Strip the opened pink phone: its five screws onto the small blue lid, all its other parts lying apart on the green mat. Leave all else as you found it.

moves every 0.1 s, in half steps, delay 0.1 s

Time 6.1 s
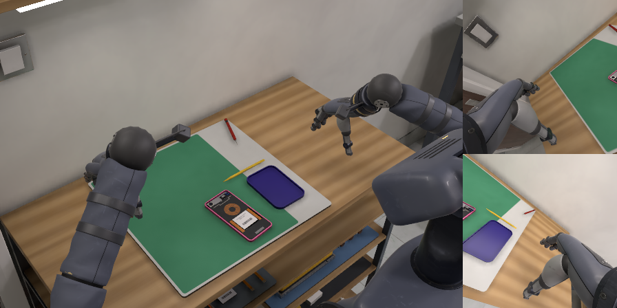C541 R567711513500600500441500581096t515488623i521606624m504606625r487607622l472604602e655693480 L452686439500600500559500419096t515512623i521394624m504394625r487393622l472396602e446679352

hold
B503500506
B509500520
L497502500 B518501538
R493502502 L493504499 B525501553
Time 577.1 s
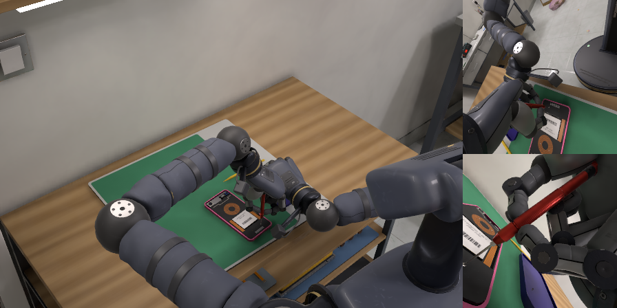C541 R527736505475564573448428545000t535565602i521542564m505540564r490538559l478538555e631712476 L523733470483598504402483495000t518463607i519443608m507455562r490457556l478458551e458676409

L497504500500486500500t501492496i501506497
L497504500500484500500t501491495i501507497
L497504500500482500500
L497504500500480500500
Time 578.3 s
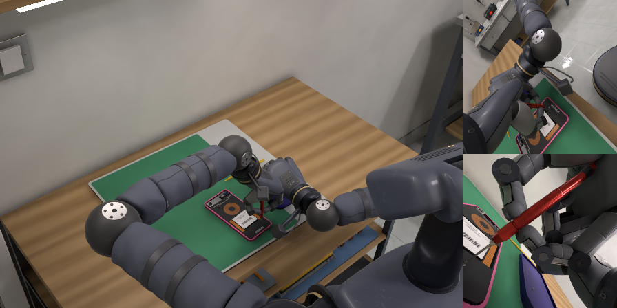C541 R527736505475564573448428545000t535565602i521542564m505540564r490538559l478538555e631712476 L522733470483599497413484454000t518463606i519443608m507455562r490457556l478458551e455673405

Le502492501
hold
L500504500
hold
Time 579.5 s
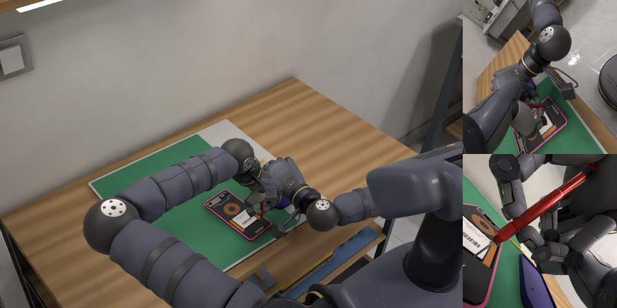C541 R527736505475564573448428545000t535565602i521542564m505540564r490538559l478538555e631712476 L522733469484599494421483441000t518463606i519443608m507455562r490457556l478458551e454670404

L498504499500474500500
L498504499500474500500
L498504499499474502500
L498504499499474502500
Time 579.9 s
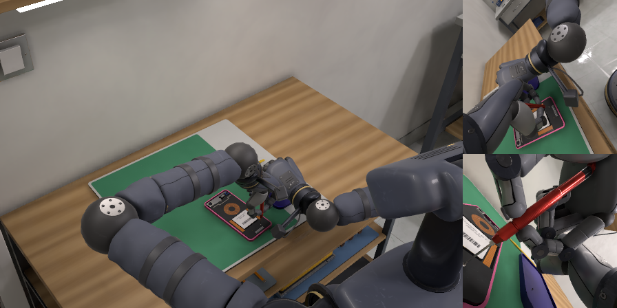C541 R527736505475564573448428545000t535565602i521542564m505540564r490538559l478538555e631712476 L522733469486599491434484426000t518463606i519443608m507455562r490457556l478458551e454669403

L498504499500474500500e504486501
L498504499500476500500
L498504499499476502500
L498504499499474502500
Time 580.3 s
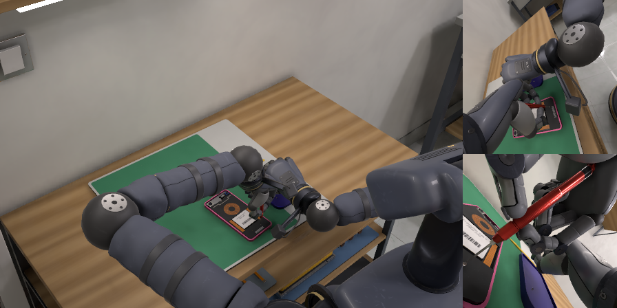C541 R527736505475564573448428545000t535565602i521542564m505540564r490538559l478538555e631712476 L522733469488599488449484415000t518463606i519443608m507455562r490457556l478458551e455666403

L498504499500474500500
L498504499500474500500
L498504499499474502500
L498504499499474502500
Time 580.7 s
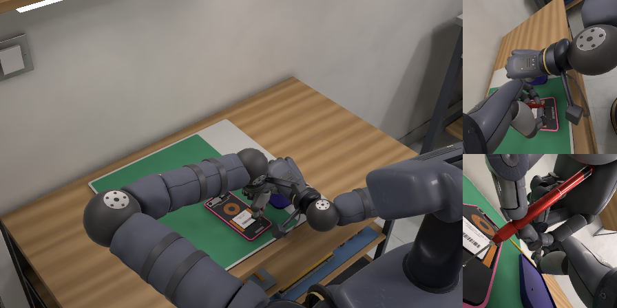C541 R527736505475564573448428545000t535565602i521542564m505540564r490538559l478538555e631712476 L522733469490599486467483407000t518463606i519443608m507455562r490457556l478458551e455665404

L498504499502474501500
L498504499502474501500
L498504499499474502500
L500504500499476502500
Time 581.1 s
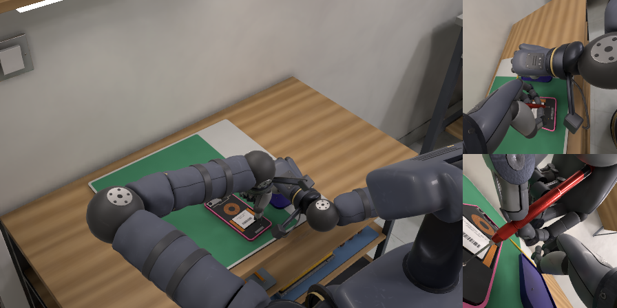C541 R527736505475564573448428545000t535565602i521542564m505540564r490538559l478538555e631712476 L522733469493599485485484402000t518463606i519443608m507455562r490457556l478458551e457664405

L500504500500480500500
L498504499500486500500
hold
hold
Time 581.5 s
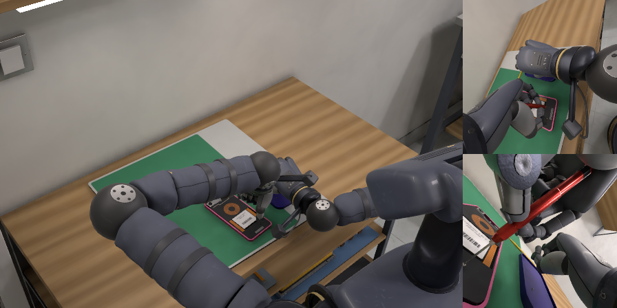C541 R527736505475564573448428545000t535565602i521542564m505540564r490538559l478538555e631712476 L522733468495599484498484401000t518463606i519444608m507455562r490457556l478458551e458664407

hold
hold
L500504500499494502500
L501504498499488502500e506492508
